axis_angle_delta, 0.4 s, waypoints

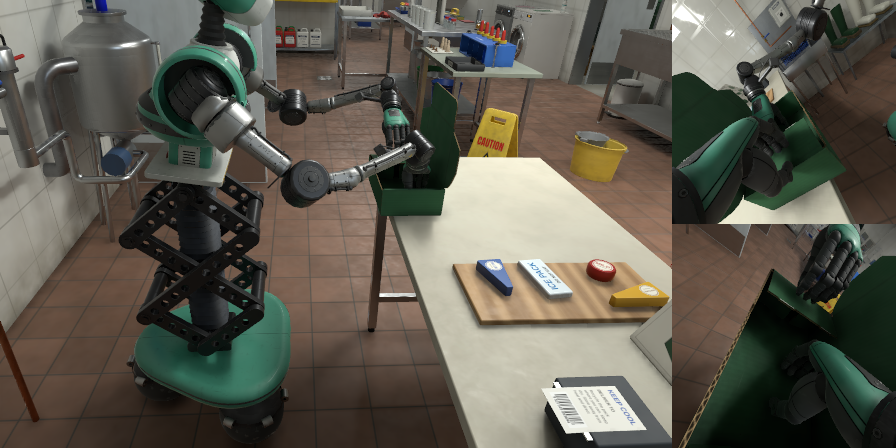R 581 -33 797, 2 0 -100, 23 97 0, 46, tips 15 19 124, 20 81 125, 4 78 125, -13 80 122, -28 81 109. L 552 132 873, 2 -27 -96, 1 96 -27, 24, tips 15 -36 118, 21 -75 125, 4 -75 125, -12 -76 122, -28 -78 109. Base. Camera 249 -1263 1402, 9 87 -49, 100 -8 3

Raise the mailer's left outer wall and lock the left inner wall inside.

right position: 0.0 -0.5 -1.6; rotation: -0.79 0.60 0.11 2.0; gripper: 4.7; thumb: 0.0 -0.2 0.0; index: 0.1 -0.2 0.0; middle: 0.0 0.1 0.1; ring: 0.0 0.0 0.0; little: 0.0 0.0 0.0
left position: 0.0 -0.5 -1.1; rotation: 0.90 0.43 0.00 2.7; gripper: 6.4; thumb: 0.2 4.0 0.6; index: 0.0 0.0 0.0; middle: 0.0 0.0 0.0; ring: 0.0 0.0 0.0; little: 0.0 0.0 0.0
base: 0.0 0.0 0.0
